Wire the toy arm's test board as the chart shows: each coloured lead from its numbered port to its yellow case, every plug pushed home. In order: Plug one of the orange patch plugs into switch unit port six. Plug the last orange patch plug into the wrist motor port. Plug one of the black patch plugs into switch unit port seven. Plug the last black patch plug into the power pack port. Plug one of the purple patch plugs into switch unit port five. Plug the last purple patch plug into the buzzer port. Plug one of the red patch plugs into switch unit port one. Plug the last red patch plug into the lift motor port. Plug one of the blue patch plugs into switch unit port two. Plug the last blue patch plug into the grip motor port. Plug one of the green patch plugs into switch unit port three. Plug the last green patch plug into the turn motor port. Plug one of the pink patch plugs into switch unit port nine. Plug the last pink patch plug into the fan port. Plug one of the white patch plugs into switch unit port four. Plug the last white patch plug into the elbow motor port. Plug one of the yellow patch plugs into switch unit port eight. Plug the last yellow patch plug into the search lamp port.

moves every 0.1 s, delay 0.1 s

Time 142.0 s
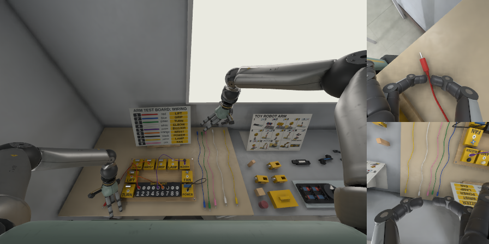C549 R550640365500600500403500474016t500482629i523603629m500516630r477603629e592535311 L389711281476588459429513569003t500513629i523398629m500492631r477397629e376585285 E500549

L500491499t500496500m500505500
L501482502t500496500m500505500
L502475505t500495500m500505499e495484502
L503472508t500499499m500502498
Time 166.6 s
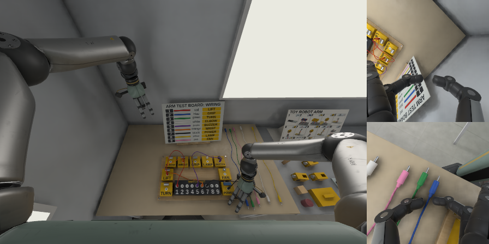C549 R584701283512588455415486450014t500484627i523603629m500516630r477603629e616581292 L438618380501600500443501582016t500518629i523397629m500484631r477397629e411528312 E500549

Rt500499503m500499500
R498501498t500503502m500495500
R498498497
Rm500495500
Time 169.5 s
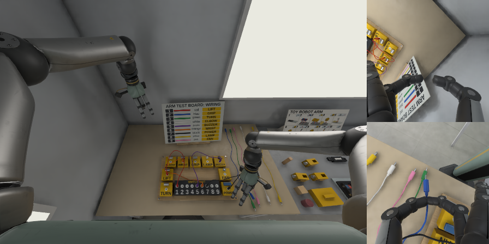C549 R584685288511588454415485450000t500491630i523597634m500504632r477597634e620572290 L438618380501600500443501582016t500518629i523397629m500484631r477397629e410527312 E500549

hold
hold
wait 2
R506497482501499501500
R513495464502499502500
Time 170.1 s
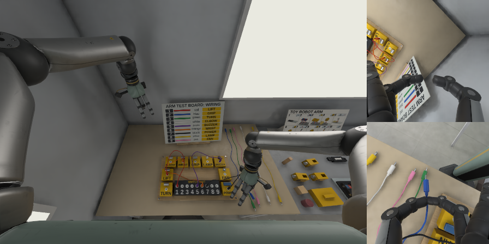C549 R584685288511588454415485450000t500491630i523603628m500504632r477603628e620572290 L438618380501600500443501582016t500518629i523397629m500484631r477397629e410528312 E500549

R518493450504499503500e530489461
R521492444504499503500
R521492443504499504500
R520493442504499504500
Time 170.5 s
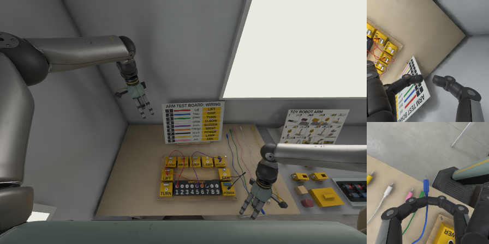C549 R591683269508591458416484448000t500491630i523603628m500504632r477603628e632567274 L438618380501600500443501582016t500518629i523397629m500484631r477397629e410527312 E500549

R520493443505498503500
R521492443505498503500
R521492443505499504500
R520492444504499503500e501469426 Le503500501
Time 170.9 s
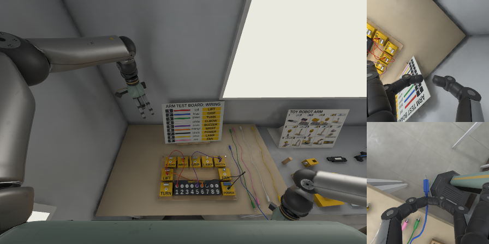C549 R600680245504594465419483445000t500491630i523603628m500504632r477603628e642561242 L437618380501600500443501582016t500518629i523397629m500484631r477397629e410528312 E500549

R518493450504498502500
R515492463503498502500
R507487496503500502500
R499479529503500502500
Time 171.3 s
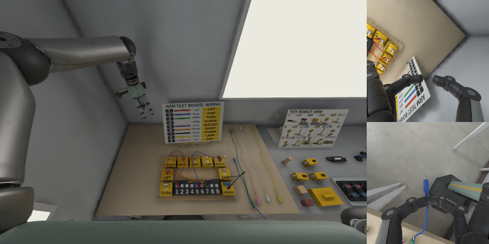C549 R609677226501595470421483442000t500491630i523603628m500504632r477603628e641549216 L437618381501600500443501582016t500518629i523397629m500484631r477397629e411528313 E500549

R495474549504500502500
R495471555505501502500e502506509
R495472555505501502500e503510512
R495472557505500502500e505511518
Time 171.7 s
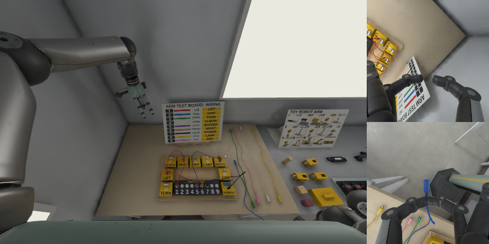C549 R608667242498597476421484441000t500491630i523603628m500504632r477603628e641547214 L437618380501600499443501582016t500518629i523397629m500484631r477397629e411528312 E500549

R494477559505500503500e505511529
R495482562505500503500e506512536
R495489562505501502500
R494493563505501502500
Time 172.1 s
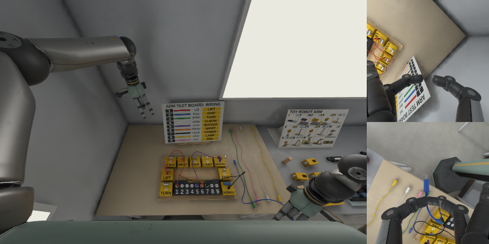C549 R606657268494598484421485440000t500491630i523603628m500504632r477603628e643552224 L437618380501600500443501582016t500518629i523397629m500484631r477397629e411528313 E500549

R494497562505500503500
R494499562506500503500
R494499563506500502500
R491499562506500502500
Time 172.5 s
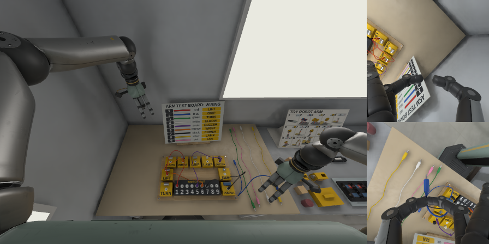C549 R604656295490599491421486440000t500491630i523603628m500504632r477603628e643556242 L437618380501600500443501582016t500518629i523397629m500484631r477397629e411527312 E500549

R480499556506501502500
R467499547506501502500e489506540
R452499529506500502500e489505534
R442499512506500502500e490505527
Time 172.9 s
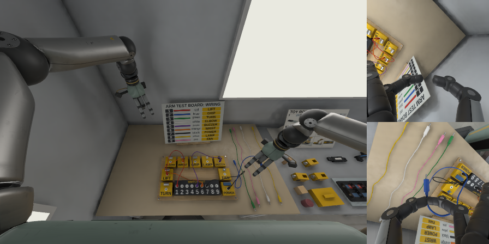C549 R595656320486599499421488439000t500491630i523603628m500504632r477603628e639560260 L437618380501600500443501582016t500518629i523397629m500484631r477397629e410527312 E500549

R436499499506501503500
R435499492506501503500
R436501487506500503500
R437501486506500503500
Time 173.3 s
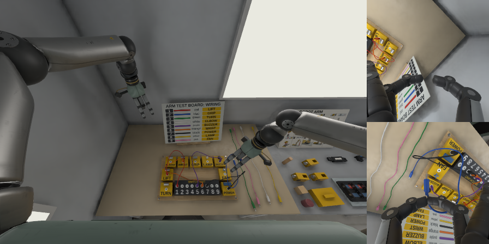C549 R569655322482598507421490439000t500491630i523603628m500504632r477603628e635563271 L438618380501600500443501582016t500518629i523397629m500484631r477397629e411527312 E500549

R437502483505500503500
R438502481505500503500e474514535
R438503480505500503500
R439502481506500503500
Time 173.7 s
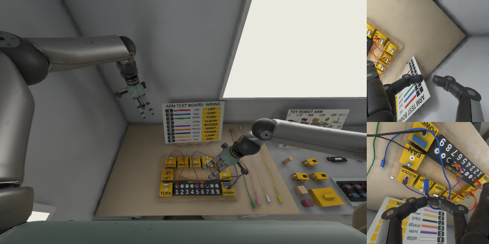C549 R542657316479597515422492439000t500491630i523603628m500504632r477603628e626569284 L438618380501600500443501582016t500518629i523397629m500484631r477397629e411527312 E500549

R438502479506500503500e453518542
R439502480505501503500e444514543
R439504480505501503500e436516539
R441509481505500502500e434521531
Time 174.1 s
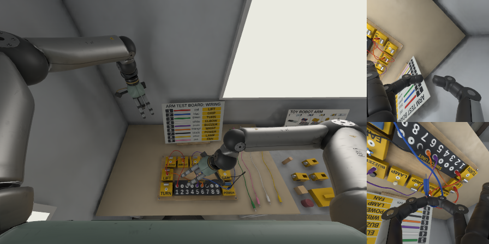C549 R515658308474594523421494439000t500491630i523603628m500504632r477603628e605576302 L438618380501600500443501582016t500518629i523397629m500484631r477397629e411527312 E500549

R449523483505500502500e444530515
R461536486504500502500e466540496
R479542491e493539485
R495539496501500501500e510527483
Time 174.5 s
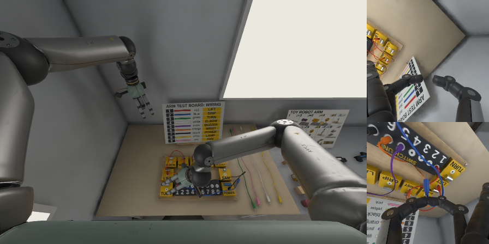C549 R494668301472591529421495439000t500491630i523603628m500504632r477603628e583589309 L438618380501600500443501582016t500518629i523397629m500484631r477397629e412527312 E500549

R503524500501500501500
R504509500
hold
hold
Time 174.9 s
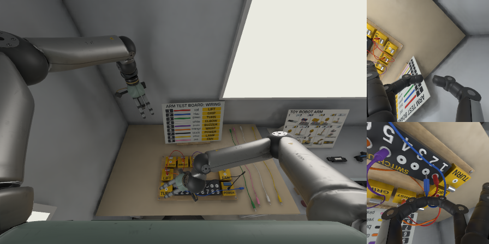C549 R492679301471591530421495439000t500491630i523603628m500504632r477603628e584597304 L438618380501600500443501582016t500518629i523397629m500484631r477397629e411527312 E500549

hold
hold
hold
hold
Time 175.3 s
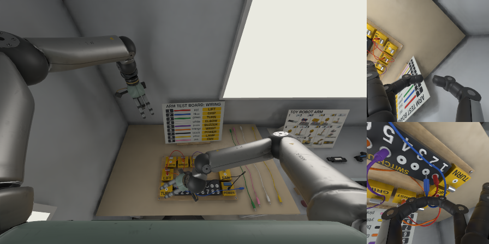C549 R492679301471591530421495438000t500491630i523603628m500504632r477603628e585597304 L438618380501600500443501582016t500518629i523397629m500484631r477397629e411527312 E500549

hold
R501499499
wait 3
R501501497504500502500
R503503495507500503500
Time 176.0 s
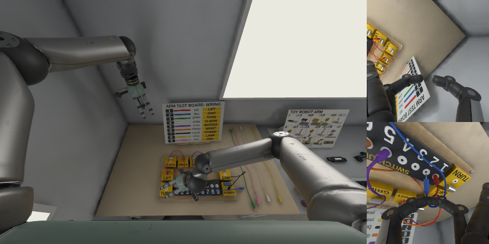C549 R492679301471591530421495438000t500491630i523603628m500504632r477603628e585597304 L438618380501600500443501582016t500518629i523397629m500484631r477397629e411527312 E500549

R502504497
R499504502
R497505504
R497505504
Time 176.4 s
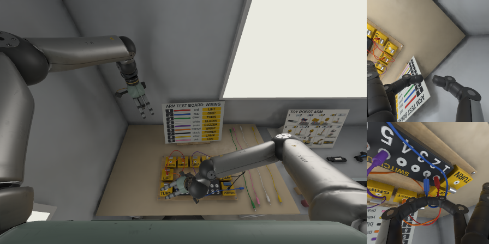C549 R492680301469588535421497438000t500491630i523603628m500504632r477603628e588597302 L438618380501600500443501582016t500518629i523397629m500484631r477397629e411527312 E500549

R499503500
R502501496
R504499493
R505498492501500500500
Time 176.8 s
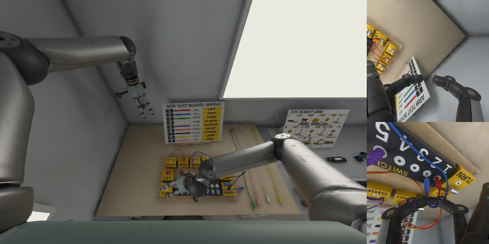C549 R492682301469588535421497438000t500491630i523603628m500504632r477603628e588597302 L438618380501600500443501582016t500518629i523397629m500484631r477397629e411527312 E500549

R505498491
R505498491501500501500
R503500493
hold
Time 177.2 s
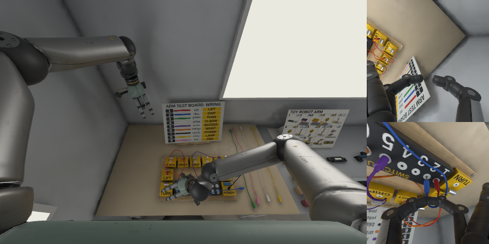C549 R494681298468587537421497438000t500492630i523603628m500504632r477603628e590597301 L438618380501600500443501582016t500518629i523397629m500484631r477397629e411527312 E500549

hold
R501501499
hold
hold
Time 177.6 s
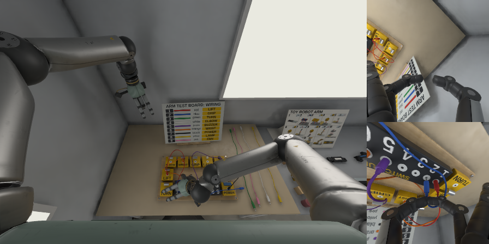C549 R494681298468587537421497438000t500492630i523603628m500504632r477603628e590597301 L438618380501600500443501582016t500518629i523397629m500484631r477397629e411527312 E500549

R502502494502500501500
R504503492504500502500
R506505493
R505508496
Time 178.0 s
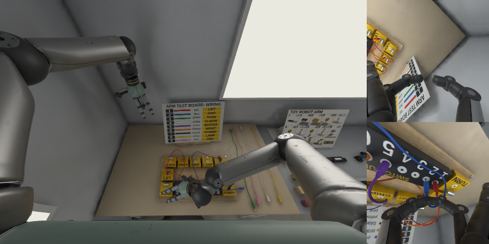C549 R495681296466586539421497438000t500492630i523603628m500504632r477603628e591595302 L438618380501600500443501582016t500518629i523397629m500484631r477397629e411527312 E500549

R502509498
R501509499
R501508500
R501508501
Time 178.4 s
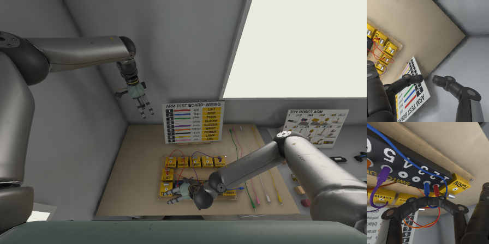C549 R496683295466585540421497438000t500492630i523603628m500504632r477603628e590594303 L438618380501600500443501582016t500518629i523397629m500484631r477397629e411527312 E500549

hold
R501505501
hold
hold
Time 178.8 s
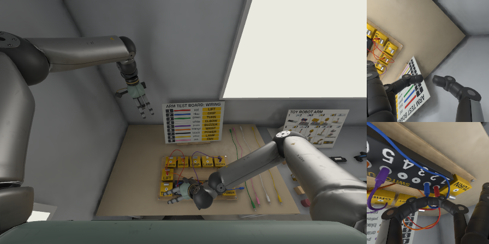C549 R496684296466585540421497438000t500492630i523603628m500504632r477603628e590594304 L438618380501600500443501582016t500518629i523397629m500484631r477397629e411527312 E500549

hold
hold
R501505500
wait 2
R501504500t500514490i500499501m500476481r500499501
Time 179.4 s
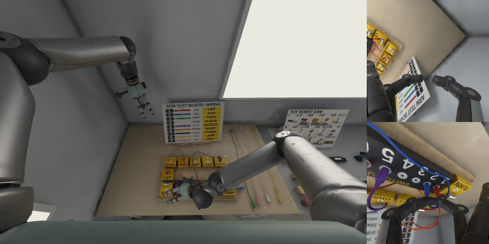C549 R496684296466585540421497438000t500492630i523603628m500504632r477603628e590594304 L438618380501600500443501582016t500518629i523397629m500484631r477397629e411527312 E500549

R501502500t500499499m500504498e498500501
R501500499t500495499m500509498e499499501
R500500499t500490499m500513498e499500500
R500499499t500489500m500514499e500501498
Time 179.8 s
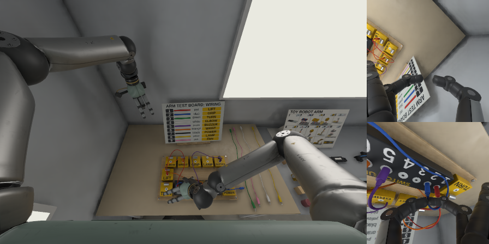C549 R496684296466585540421498438001t500490628i523603629m500509630r477603629e589594304 L438618380501600500443501582016t500518629i523397629m500484631r477397629e411527312 E500549

R500497499t500493500m500506500e501500499
R501495498500500499500t500497501m500501501e503501498
R504491499497500497500m500498501e509507491
R510487499494500496500m500498501e510508489
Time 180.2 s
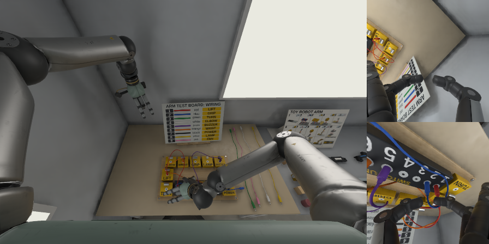C549 R496683295467586539422498438018t500482629i523603629m500518630r477603629e590595303 L438618380501600500443501582016t500518629i523397629m500484631r477397629e411527312 E500549

R514485500493500494500t500501500e502503498
R514484500493500494500e490493509
R519479503490500491500e482475523
R530469508485500486500e483456530
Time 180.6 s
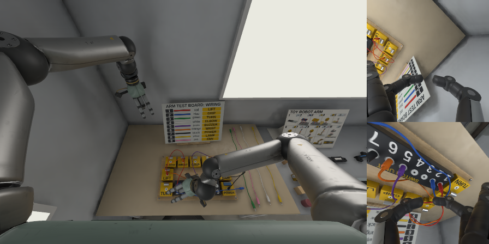C549 R501676295474592529422497438016t500482629i523603629m500516631r477603629e591595302 L438618380501600500443501582016t500518629i523397629m500484631r477397629e411527312 E500549

R542462510484498483500e494436529
R548465503489492486500e510428518
R554473495493486490500e526434503
R559487486495482492500e538459487
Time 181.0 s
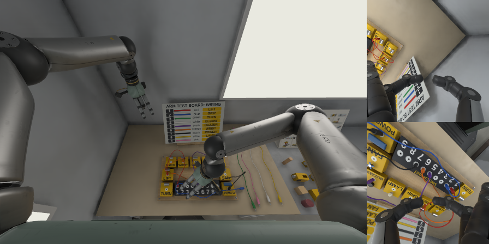C549 R520662297491599512427501432016t500482629i523603629m500516631r477603629e590572312 L438618380501600499443501582016t500518629i523397629m500484631r477397629e411527311 E500549

R561498481495480492500
R562502480494479492500
R561503481494479493500
R561503481494479493500
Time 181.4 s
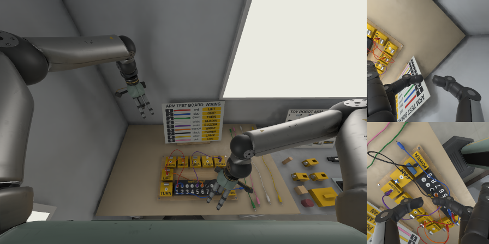C549 R546661291500600503451503413016t500482629i523603629m500516631r477603629e609560303 L438617380501600500443501582016t500518629i523397629m500484631r477397629e411527312 E500549

R560506481494479494500
R557513481493479494500
R549526483493479494500
R533543489493480495500
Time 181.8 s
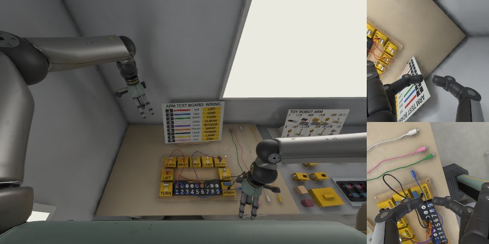C549 R572665283510599495480497402016t500482629i523603629m500516631r477603629e628560283 L438618380501600500443501582016t500518629i523397629m500484631r477397629e411527312 E500549

R518552495493483496500e491529506
R507551499495488497500e488532510
R501538499498494499500e488524508
R499519499e493511505
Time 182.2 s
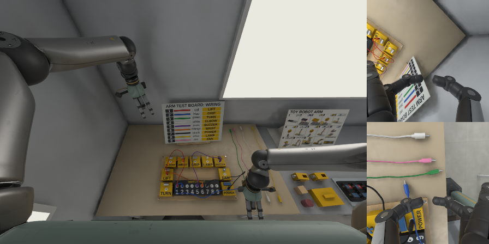C549 R579687281517598488501488401016t500482629i523602629m500516631r477602629e627571281 L438618380501600500443501582016t500518629i523397629m500484631r477397629e411527312 E500549

R499504499e498503501
R499499499501500500500
hold
hold
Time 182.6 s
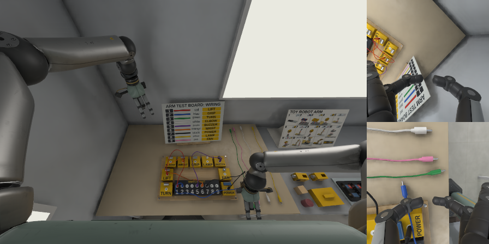C549 R579690281517598489502488401016t500482629i523602629m500516631r477602629e626574283 L438618380501600500443501582016t500518629i523397629m500484631r477397629e411527312 E500549

hold
hold
hold
R498499498
hold
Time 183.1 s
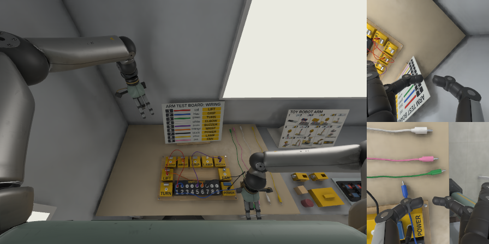C549 R579690281517598489502488401016t500482629i523602629m500516631r477602629e626574282 L438618380501600500443501582016t500518629i523397629m500484631r477397629e411527312 E500549

hold
hold
R496500514500499501500
R493502527500498503500
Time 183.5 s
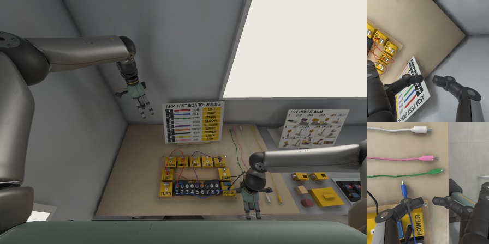C549 R579690281517598489502489401016t500482629i523602629m500516631r477602629e625574283 L438618380501600500443501582016t500518629i523397629m500484631r477397629e411527312 E500549

R493505530500498502500
R494509523
R497513513
R499514503501500500500
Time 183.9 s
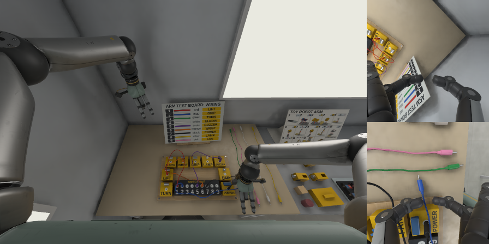C549 R576692292514598489504488401016t500482629i523602629m500516631r477602629e622575287 L438618380501600500443501582016t500518629i523397629m500484631r477397629e411527312 E500549

R500510499
R500505499
hold
R499500499
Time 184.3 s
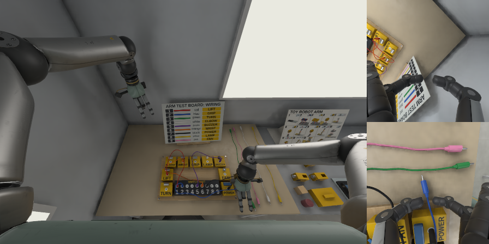C549 R576697293514598490504489401016t500482629i523602629m500516631r477602629e620577288 L438618380501600500443501582016t500518629i523397629m500484631r477397629e411527312 E500549

hold
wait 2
R499501498t500503500m500496500
Rt500504500m500495500
Rt500504500m500495500
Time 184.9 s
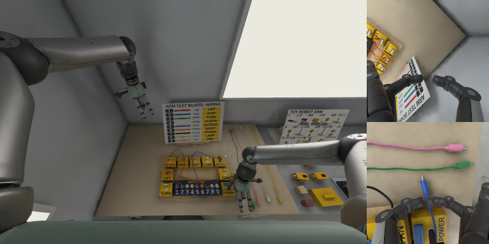C549 R576697293514598490504489401015t500483629i523602629m500516631r477602629e620577288 L438618380501600500443501582016t500518629i523397629m500484631r477397629e411527312 E500549

Rt500504500m500495500
Rt500504500m500495500
R499500499t500504500m500495500
R499501499t500504500m500495500
